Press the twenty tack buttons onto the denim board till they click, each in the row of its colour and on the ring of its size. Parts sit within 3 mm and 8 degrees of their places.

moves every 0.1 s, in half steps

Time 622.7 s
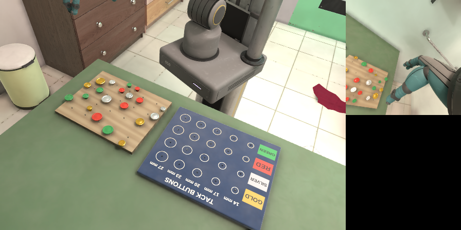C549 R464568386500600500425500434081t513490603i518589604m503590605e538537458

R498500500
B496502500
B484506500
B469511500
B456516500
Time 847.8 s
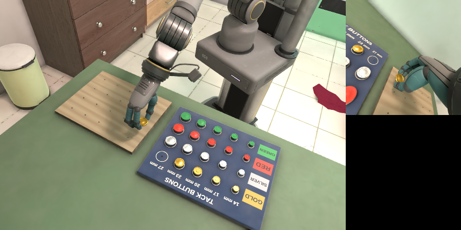C549 R493621347497600498436496424022t512521604i520555605m506555605e539555440

R563510416498478500500
R549518433498480500500
R537524449500482500500
R521526470500486500500
R510524485
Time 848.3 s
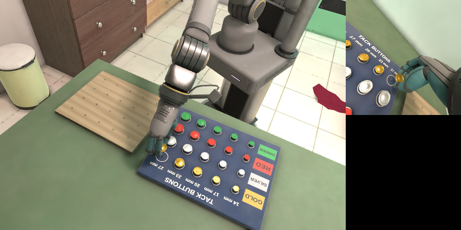C549 R504625333498600497447497415022t512521604i520555605m506555605e539562431

R502516496
R500506500498498500500
hold
R500498502
hold
R500500502
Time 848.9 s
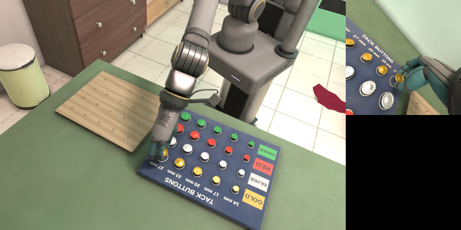C549 R504627332498600496449496414022t512521604i520555605m506555605e539563431

R500504502
R500510502
R500514502
R500516500
R498512500
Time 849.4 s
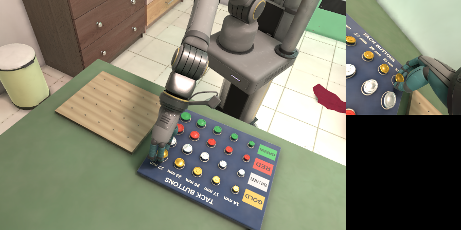C549 R504629332498600496449496414022t512521604i520555605m506555605e539563430

R498508502
R498504502
Ri500498500m499497499
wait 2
Rt500503500i500499500m500499500
R500498500t500499500i500500499m501500500
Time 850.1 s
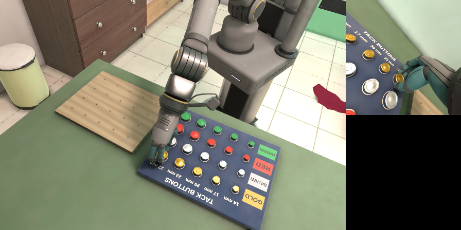C549 R504630332498600496449496414022t512520605i520554606m505555605e539564430

R500494500i500501500m501501500
R500488500t500498500i500502500m500502500
R498482500t500498500i500503500m500503500
R494476497t500497500i500503500m500503500
R489480491i500506500m500505500
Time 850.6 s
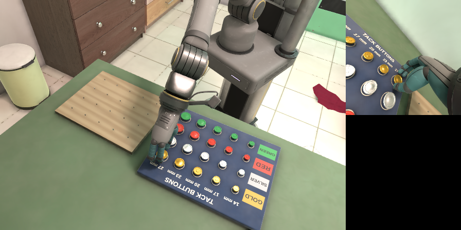C549 R504628332498600497449496414028t512517605i520557605m505558606e539563430

R482486482t501499500
R480498478i500503500m500502500
R480504480
R487510489t500501500
R494516495500500500500
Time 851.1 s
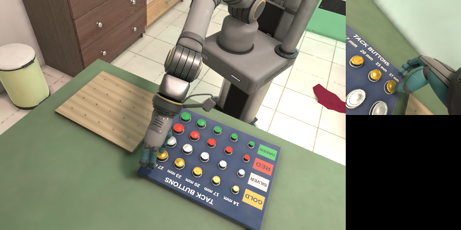C549 R501627328498600497449496414033t513516605i520562606m505562606e537568427

R498522500
R500530502
R500538502
R498544500
R498544500
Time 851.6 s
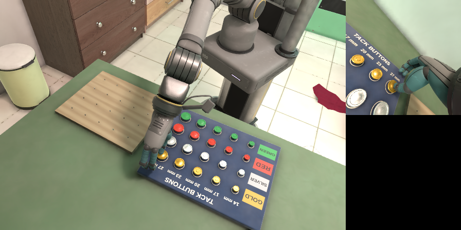C549 R501628328498600496449496414031t512518604i520562606m505562606e537569426

R496542498502500500500
Rt501499501
R496542498t501498501
hold
R498536498
R496514498t502498502
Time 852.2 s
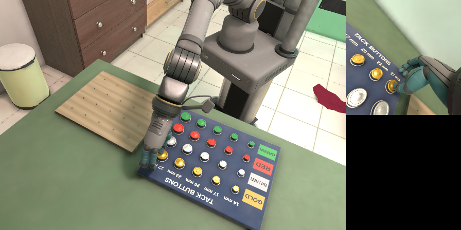C549 R501629328499600497449497414031t512518603i520562606m505562606e537570426

R496490498t502494502i500503500m500503500
R496474498t502486502i500509500m500509500e499490510
R498458500t502479500i500514500m500514500
R499436506t500480499i500517500m500517500
R499422512t499484498i500517499m500518499
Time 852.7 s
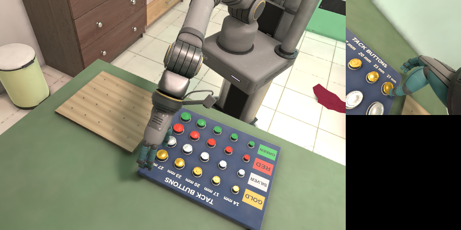C549 R501623328498600497449497414063t514500605i520576606m506575606e537568427

R501406530t499490498i500513498m500514499
R503398553t499495499
R505414587
R507442615
R506472635
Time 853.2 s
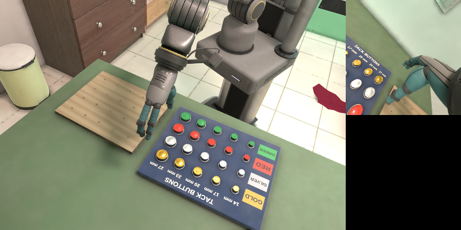C549 R501605341498600497449496414081t513489603i520589604m506589605e540555440

R510490640
R509500634
R508502621
R506502603
R506502583
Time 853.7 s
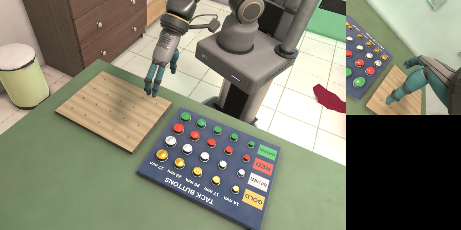C549 R503603368498600497449496414081t513490603i520589604m506589605e552541460

R504502561
R502502540
R500500522
hold
hold
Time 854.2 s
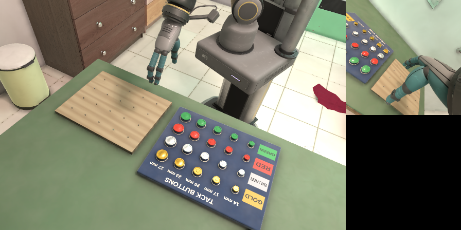C549 R504603376498600497449496414081t513490603i520589604m506589605e560539464

hold
hold
hold
hold
hold
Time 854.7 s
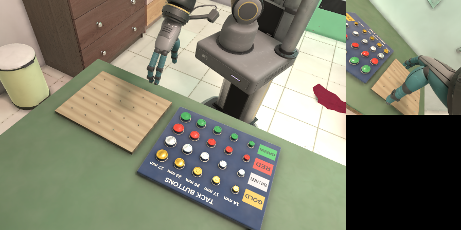C549 R504604377498600497449497414081t513490603i520589604m506589605e560539464

hold
hold
hold
hold
hold
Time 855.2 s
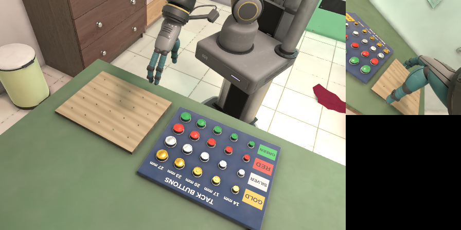C549 R504604377498600497449497414081t513490603i520589604m506589605e560539464

done
